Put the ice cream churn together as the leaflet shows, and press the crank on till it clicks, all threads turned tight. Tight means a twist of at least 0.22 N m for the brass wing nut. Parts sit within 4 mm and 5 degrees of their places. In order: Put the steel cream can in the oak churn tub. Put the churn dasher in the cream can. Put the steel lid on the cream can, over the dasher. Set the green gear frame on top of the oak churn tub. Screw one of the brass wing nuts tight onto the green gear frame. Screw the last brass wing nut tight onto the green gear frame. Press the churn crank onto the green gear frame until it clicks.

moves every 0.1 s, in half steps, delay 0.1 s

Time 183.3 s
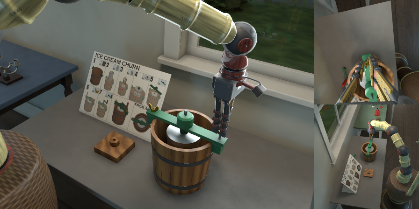C535 R553628415500600501435501424015e456520399

R498518500
R496516501
hold
hold
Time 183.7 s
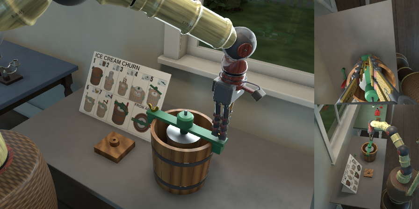C535 R553631415500600501435501424015e457522399

hold
hold
R498496500500544500500
R498496500500588500500
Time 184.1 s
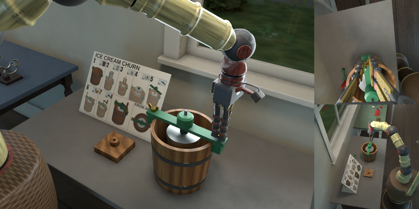C535 R553632414500600501427500432015e457522399

R498496500500610500500
R498496500500612500500
R498496500500612500500
R498496500500612500500
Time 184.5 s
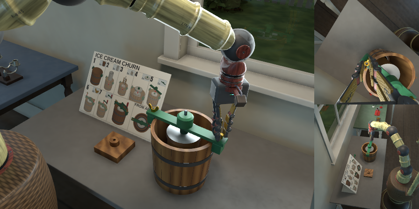C535 R553632414500600501400500504015e456522399

R498496500500612500500
R498496500502610502500
R498496500502610502500
R498496500502612500500
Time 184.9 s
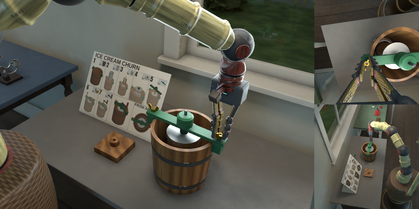C535 R553632414500600500426500568015e456522400

R498496500502612500500
R498496500502612500500
R498496498502612500500
R498496498502612500500
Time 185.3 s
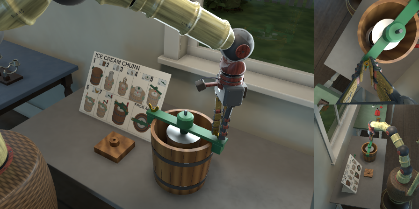C535 R553632414500600500508500600015e457522400

R498496498502610500500
R498496498502610500500
R498496498502612500500
R498496498502612500500
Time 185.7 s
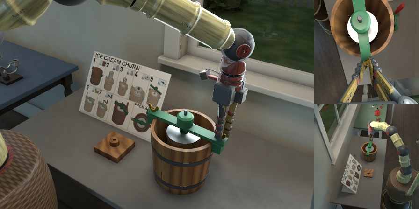C535 R553632414500600499571501571015e457522400

R498496498502610498500
R498496498502610498500
R498496498502612498500
R498496498502612498500
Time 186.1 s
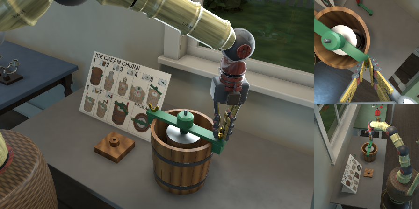C535 R553632415499600500600501498015e457522400

R498496498502610498500
R498496498502610498500
R498496498502612500500
R498496498500604500535
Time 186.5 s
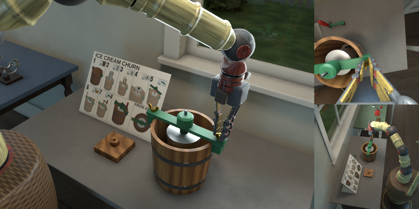C535 R553632415500600501568501427015e457522400

R498496498500566500500
R496496499500526500500
hold
hold
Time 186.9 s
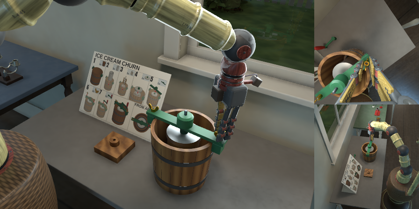C535 R553632414499600501534501406027e457522399

hold
R498496500
R498496500
R498496500500492498500
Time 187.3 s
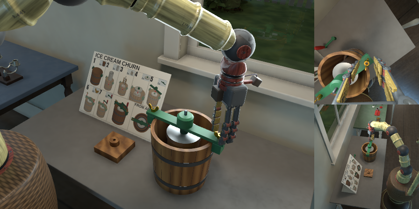C535 R553632415499600501534501406050e457522399

R498496498500454498500
R496496499500412500500
R496496499500390500500
R498496498500384500500
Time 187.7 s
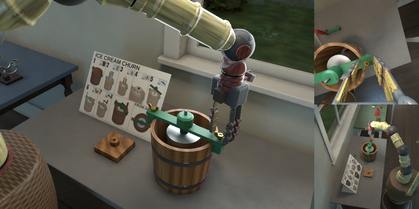C535 R553632415500600500570501428050e457522400

R498496498500384498500
R498496498500384498500
R496496499500386498500
R496496499500386500500
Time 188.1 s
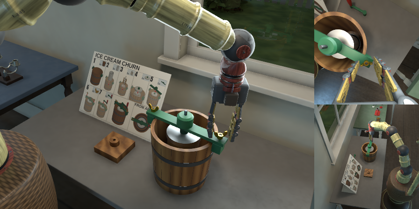C535 R553632414500600500599500514050e457521399

R496496501498384500500
R498496500498384500500
R498496500500384500500
R498496498500386500500
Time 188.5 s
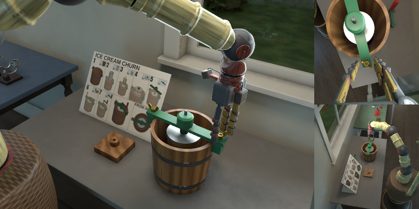C535 R553632415500600500564500577050e457521400

R498496498500386498500
R496496499500384498500
R496496499500384500500
R496496499500386500500
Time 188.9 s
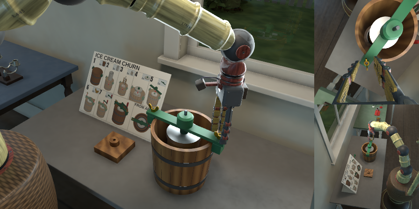C535 R553632414500600501475500597050e457521399

R498496500500386498500
R498496500500384498500
R496496499498384498500
R496496499498386500500
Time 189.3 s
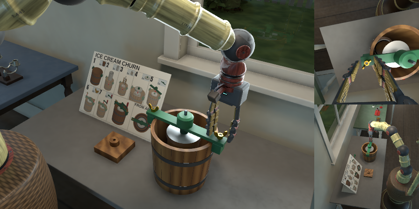C535 R553632414500600501411500546050e457521399

R498496500500386500500
R498496500500384500500
R498496498500384498500
R496494499500384498500
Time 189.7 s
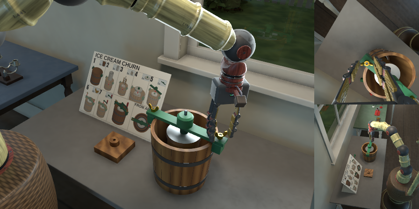C535 R553632414500600500403500475050e457522399

R496496499500386498500
R498496500500386500495
R498496500500386500500
R498496500500392498500
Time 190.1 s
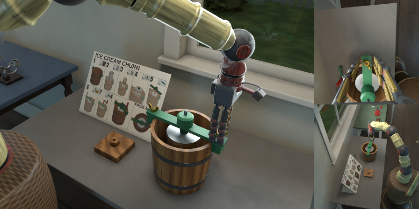C535 R553632415500600501453500412050e457521399

R496496501500430498500
hold
R496496499500496500500
R498496498500500500460
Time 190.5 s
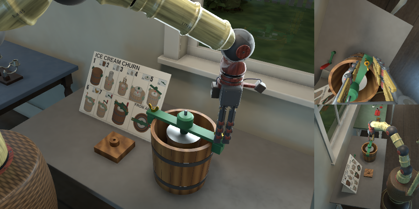C535 R553632415500600501493501400045e457521400

R498496498500500500460
R498496498500502500460
R496496501500502500465
hold
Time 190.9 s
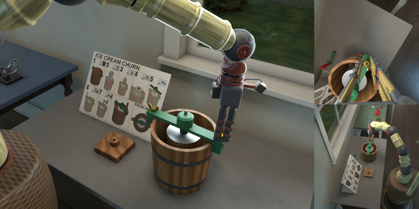C535 R553632415500600500492500400018e457521400

hold
hold
hold
hold
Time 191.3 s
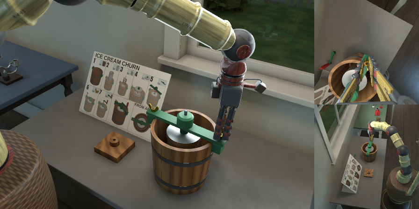C535 R553632415500600500492500400015e457521400

hold
hold
hold
R498496498500546500500
R498496498500592500500
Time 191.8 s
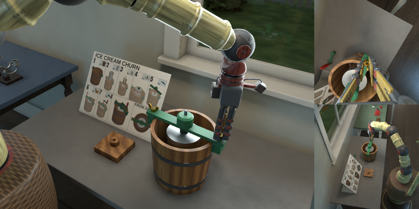C535 R553632415500600500492500400015e457521400

R498496498502614500500
R498496498502614500500
R498496498500616500500
R498496500500616500500
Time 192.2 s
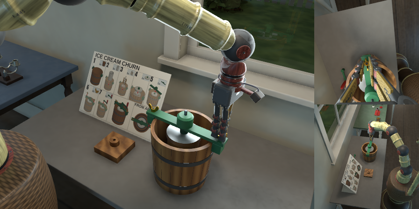C535 R553632415500600501421500439015e457521400

R498496500502616500500
R498496500502614500500
R498496500502614500500
R498496500502616500500
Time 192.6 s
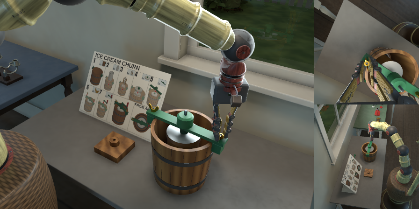C535 R553632414500600500400500507015e457521400

R498496500502616500500
R498496500502616500500
R498496500502616500500
R498496500502616500500
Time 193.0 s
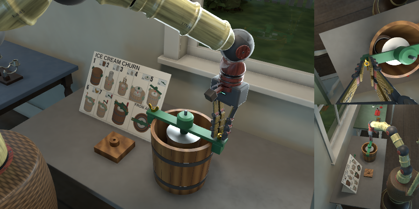C535 R553632414500600500447500585015e457521400

R498496500502616500500
R498496500502614500500
R498496500502614500500
R498496500502616500500
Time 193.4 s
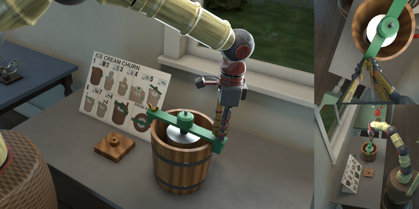C535 R553632414500600499518501598015e457521400

R498496500502616498500
R498496500502616498500
R498496500502616498500
R498496500502616500500
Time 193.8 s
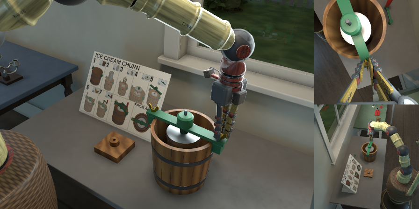C535 R553632414500600500585501553015e457522400

R498496500502616500500
R498496500502616498500
R498496500500614498500
R498496500500614500500
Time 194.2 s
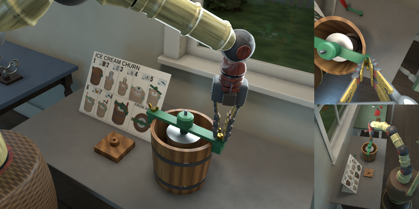C535 R553632415500600500596501472015e457521400

R498496500500616500500
R498496500500608500535
R498496498500568500500
R498496498502526500500
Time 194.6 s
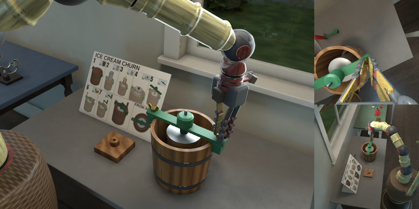C535 R553633415500600500540500408015e457522400

hold
R496496499500500500500
hold
R496496501
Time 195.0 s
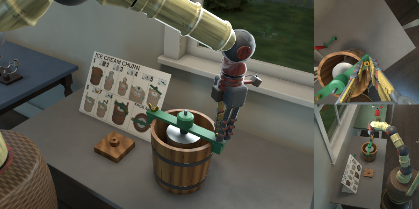C535 R553632415500600501535501406025e457521400

Re500520500
hold
hold
R498498498500492500500
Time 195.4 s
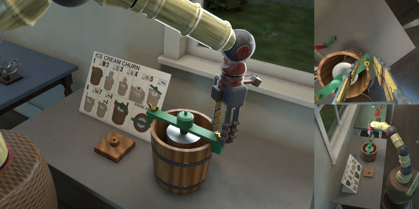C535 R553632415500600501535501406050e457522400

R498498498500454498500
R498496498500412498500
R496494499500390500500
R496496499500386500500
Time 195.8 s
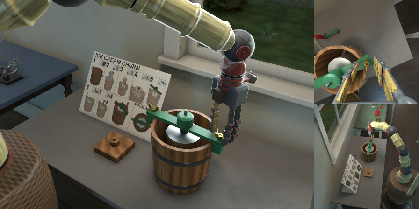C535 R553633415500600500563500422050e457522400

R498498498500384498500
R498496498500384498500
R496496499500384500500
R496496501500386500500
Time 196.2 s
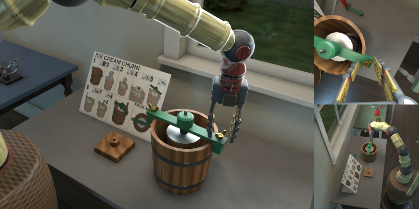C535 R553633414500600501600500505050e457522399

R498496500500386498500
R498496498500384498500
R496496499498384498500
R496496499498386500500
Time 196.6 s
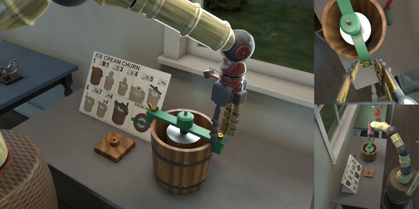C535 R553633414500600501563499578050e456522399

R498494500500386500500
R498496500500384500500
R498496498500384498500
R496496499500386498500
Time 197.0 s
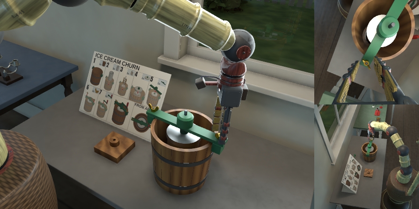C535 R553633415500600501495499600050e457522399

R496496499500386498500
R498496498498384498500
R498496498498384500500
R498496500500384500500
